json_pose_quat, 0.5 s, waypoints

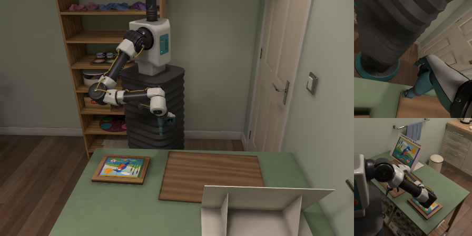R 241 -261 127, 0 0 -100, -23 97 0, 58, tips 15 -3 125, 15 96 126, 6 44 74, -10 40 66, -21 39 59. Base. Camera 1005 -1288 898, -49 73 -48, 84 55 -1
{"arm": {"position": [0.241, -0.261, 0.127], "rotation": [0.001, -0.117, 0.993, 0.001], "gripper": 0.058, "thumb": [0.015, -0.003, 0.125], "index": [0.015, 0.096, 0.126], "middle": [0.006, 0.044, 0.074], "ring": [-0.010, 0.040, 0.066], "little": [-0.021, 0.039, 0.059]}, "base": [0.000, 0.000, 0.000]}

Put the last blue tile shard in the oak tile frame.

{"arm": {"position": [0.255, -0.205, 0.122], "rotation": [0.000, -0.035, 0.999, 0.001], "middle": [0.006, 0.044, 0.073], "little": [-0.021, 0.038, 0.059]}}
